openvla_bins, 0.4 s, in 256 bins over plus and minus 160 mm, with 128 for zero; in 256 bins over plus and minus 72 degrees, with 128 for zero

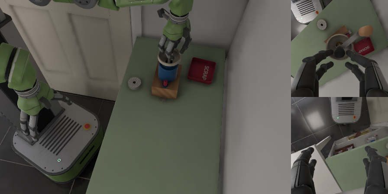R -299 61 772, 1 54 84, 53 -71 45, 126, tips 18 -74 147, 18 74 147, -18 74 147, -18 -74 147. L 104 -170 919, 0 53 85, 77 -54 34, 31, tips 18 23 147, 18 -24 147, -18 -23 147, -18 23 147. Base. Camera 918, 0 -54 -84

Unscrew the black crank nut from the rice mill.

128 128 128 128 128 128 255 128 128 128 128 128 128 128 128 128 128 128 128 116 130 127 128 177 205 63 128 128 128 128 128 128 128 128 128 128 128 128 128 128 128
